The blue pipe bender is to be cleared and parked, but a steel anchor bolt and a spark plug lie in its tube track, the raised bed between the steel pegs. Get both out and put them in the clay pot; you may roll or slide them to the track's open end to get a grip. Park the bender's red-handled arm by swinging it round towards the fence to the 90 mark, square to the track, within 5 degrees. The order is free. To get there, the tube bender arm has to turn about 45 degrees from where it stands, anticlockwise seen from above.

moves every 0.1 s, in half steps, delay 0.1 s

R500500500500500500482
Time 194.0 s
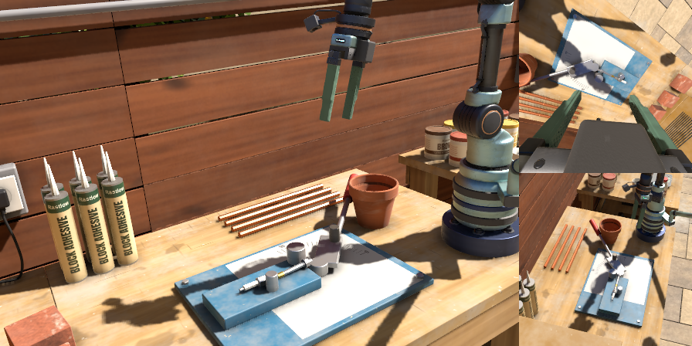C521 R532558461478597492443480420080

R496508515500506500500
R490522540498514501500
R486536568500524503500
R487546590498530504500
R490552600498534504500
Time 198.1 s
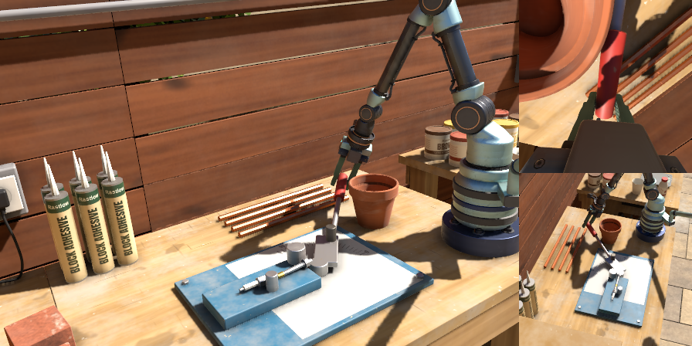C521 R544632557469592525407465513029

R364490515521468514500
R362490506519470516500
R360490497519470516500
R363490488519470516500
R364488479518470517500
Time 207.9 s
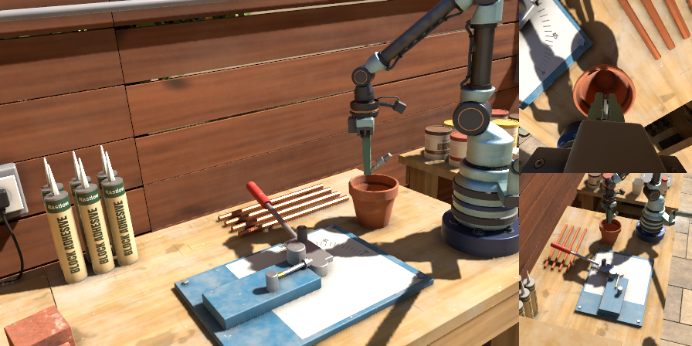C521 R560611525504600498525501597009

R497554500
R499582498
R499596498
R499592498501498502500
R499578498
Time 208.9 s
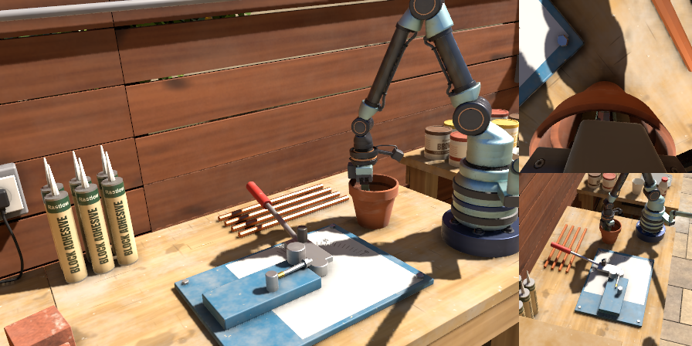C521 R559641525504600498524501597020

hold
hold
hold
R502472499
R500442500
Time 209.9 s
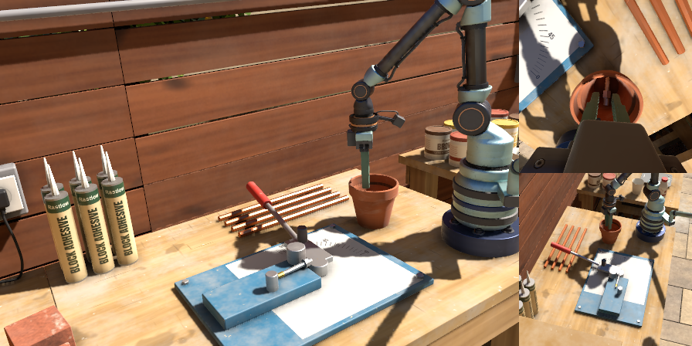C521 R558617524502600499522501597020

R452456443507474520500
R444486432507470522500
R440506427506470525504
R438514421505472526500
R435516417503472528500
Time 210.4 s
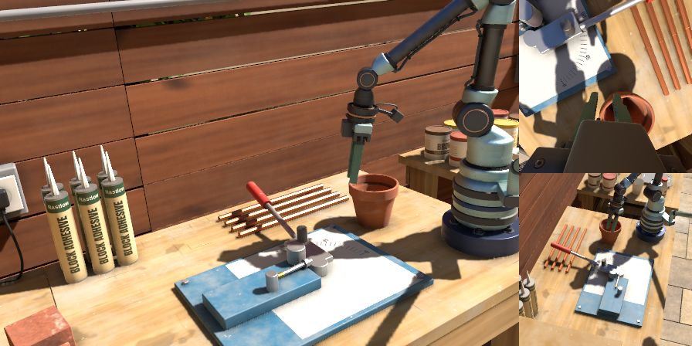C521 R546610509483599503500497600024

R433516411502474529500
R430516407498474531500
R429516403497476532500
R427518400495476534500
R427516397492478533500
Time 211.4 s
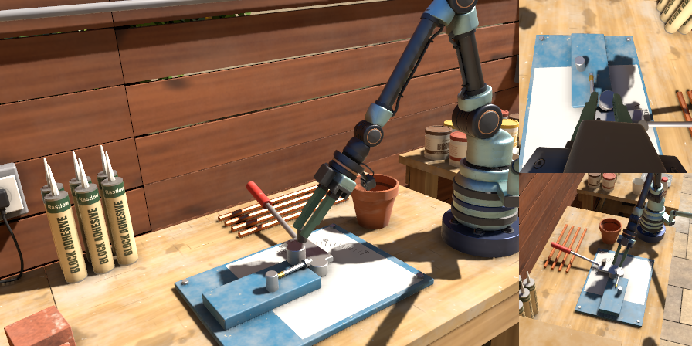C521 R511618463437576482465493593024

R458526444492492516500
R471526464494496509500
R485518484
hold
hold
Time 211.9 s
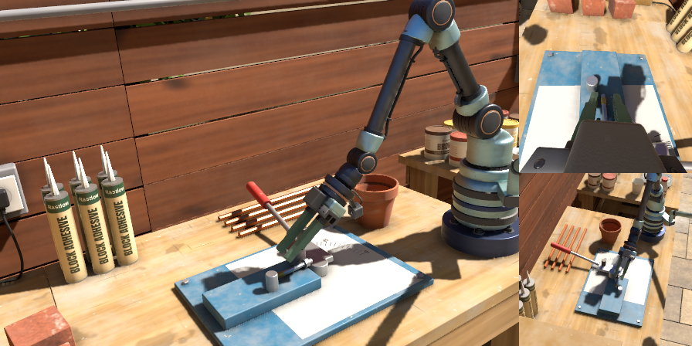C521 R503624453431568475461494592024

hold
R496518498
R490534497
R485542496500502500500
R485538496
R488530497
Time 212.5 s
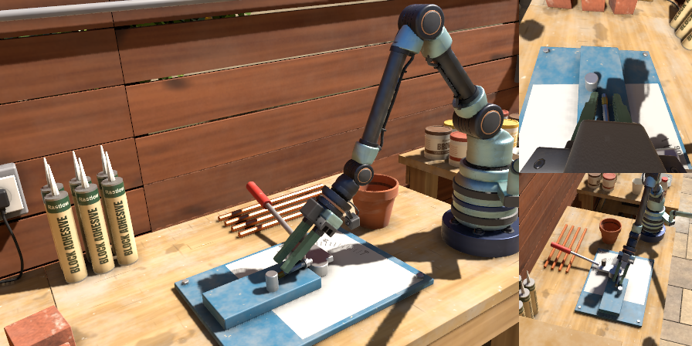C521 R501630452431568475462494592024

R490520497
R496512498500500500500
hold
hold
R500500500500500500476
hold
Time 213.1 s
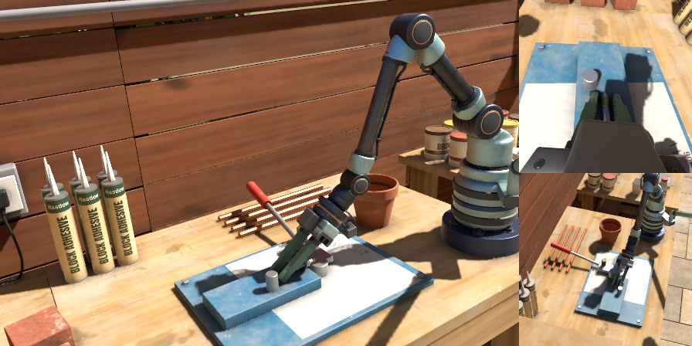C521 R499634452431568475462495592024

hold
hold
hold
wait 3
R501478502
R502450503
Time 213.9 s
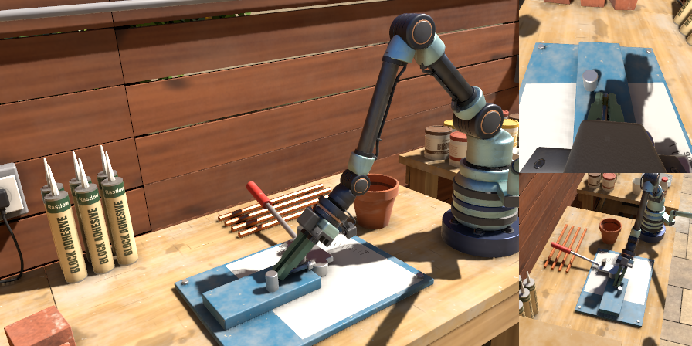C521 R499634452431568475462495592008

R508422511500502500500
R518406524500504500500
R531408544500508500500
R545424564499512498500
R557450579500516497500
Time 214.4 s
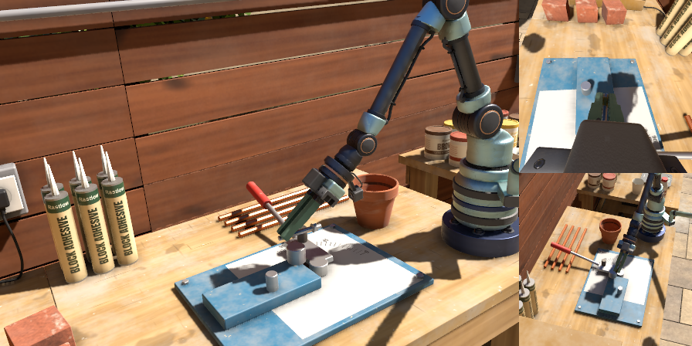C521 R504613458430568478465495594008

R566472591502518493500
R566490591504518485500
R562502586505520476500
R560506583504520469500
R561508581504520465500
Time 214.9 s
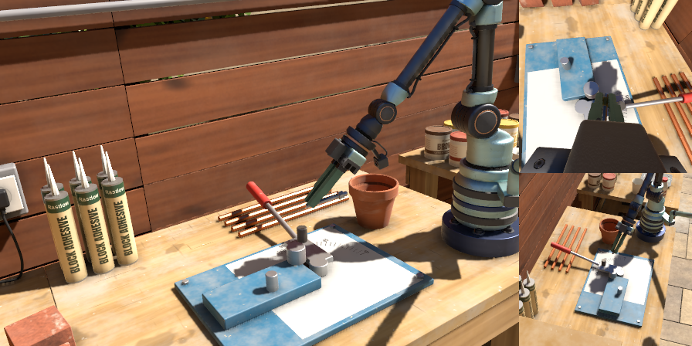C521 R520608479437577490480496598008

R561506581504522465500
R564506585502524466500
R565504586500528470500
R568504587498530471500
R568504587498532474500
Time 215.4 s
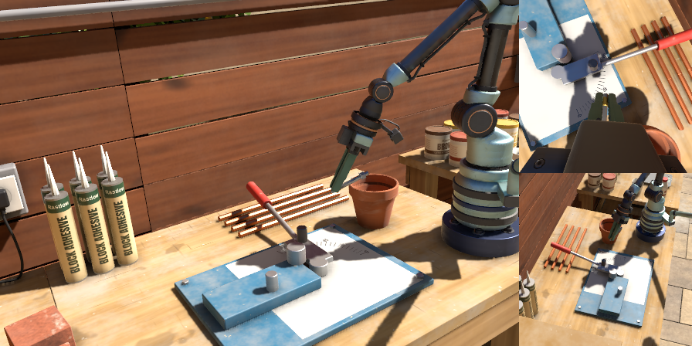C521 R537609499460592502500498600008

R566504588496532475500
R566502588496534478500
R564500585496536481500
R556502571494532482500
R545502556493526480500
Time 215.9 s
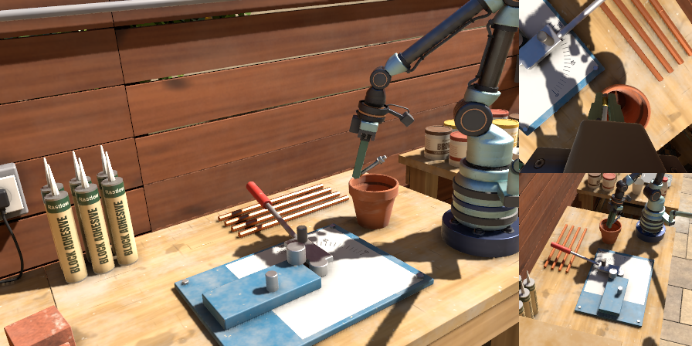C521 R553609519480598507529499596008

R534502542492518483500
R524500529495512486500
R514500515497506492500
R505500506
hold
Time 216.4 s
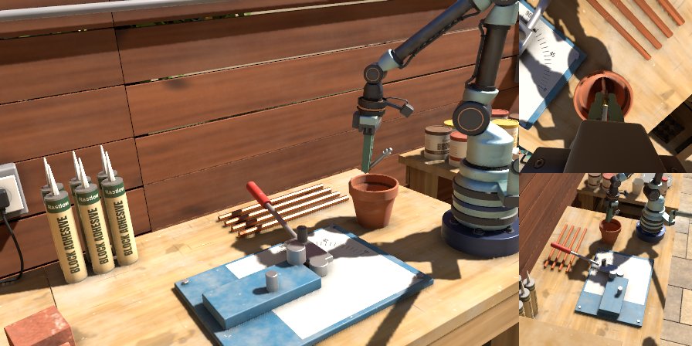C521 R559610526492600504540499592008

hold
R500524500
R500552497
R500576497
R500584500
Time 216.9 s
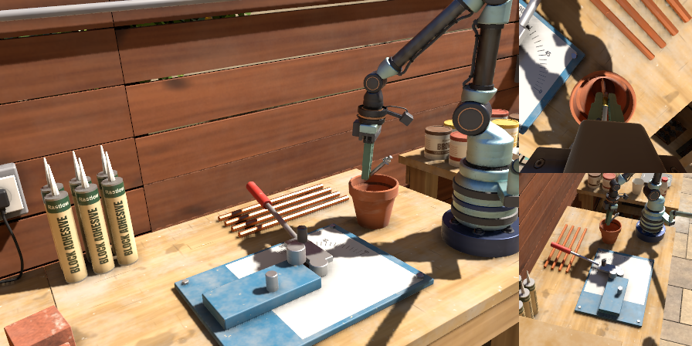C521 R559617526492600504540499592008

R502582499
R502570499
R500554500
R500538500500500500511
R498518501
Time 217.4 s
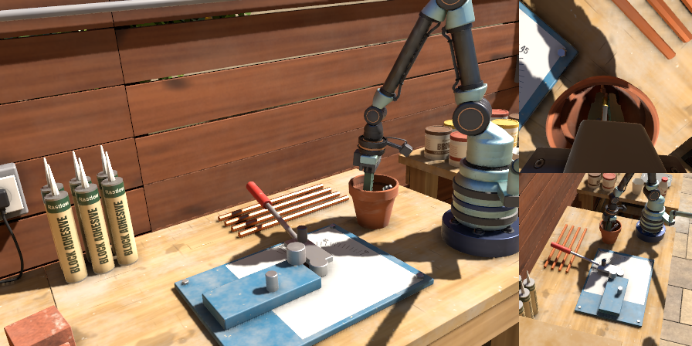C521 R559635526492600504540499592008

R500506500
hold
hold
hold
R500474500
R500446500
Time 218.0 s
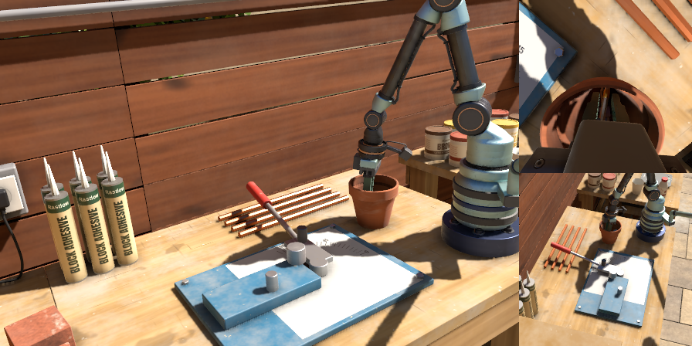C521 R559636526492600504540499592019

R500420500
R497406500
R489398498504498505500
R479398496506494511540
R467408492510492520540
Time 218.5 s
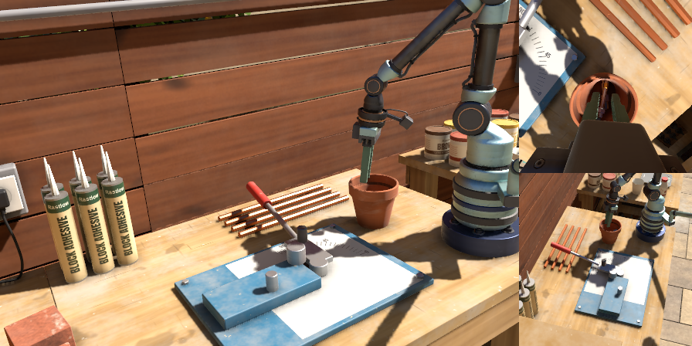C521 R558614526489599506539499592019

R456420491512490526540
R453438490513488528532
R454452489513490528500
R461466492510492523500
R470476493506494518500
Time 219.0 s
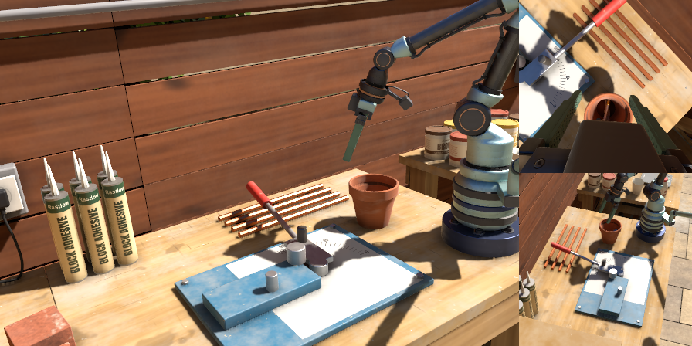C521 R547597524466593514531497595080

R482486496503496510500
hold
hold
R499500498500500500500
hold
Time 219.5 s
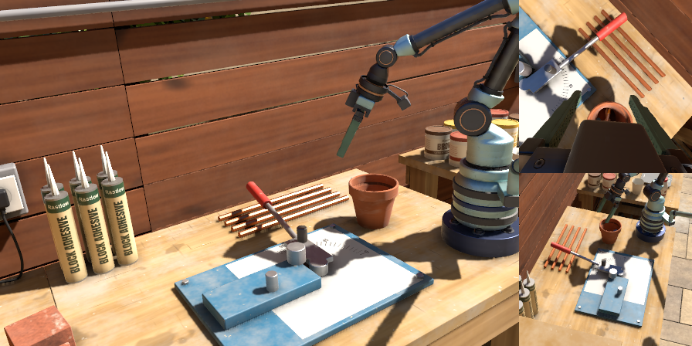C521 R544594524461591515529497596080

hold
hold
hold
hold
hold
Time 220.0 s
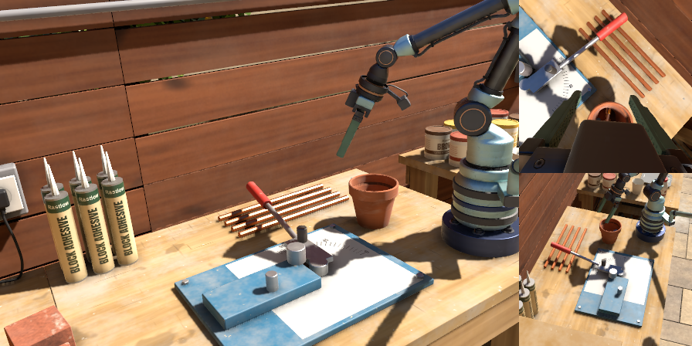C521 R544594523461591515529497596080

done
